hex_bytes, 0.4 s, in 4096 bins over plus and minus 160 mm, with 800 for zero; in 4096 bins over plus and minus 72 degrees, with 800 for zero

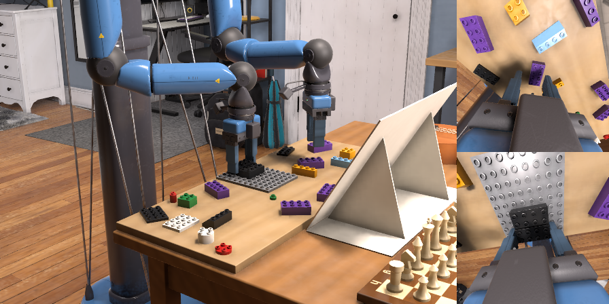R 27 515 1478, 0 100 0, -63 0 -78, 63. L 220 471 1543, 1 100 0, 16 0 -99, 44. Base. Camera 561, 0 31 95, 100 1 0

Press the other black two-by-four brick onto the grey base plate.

80180389B80080080070E800800800800800800897800800800
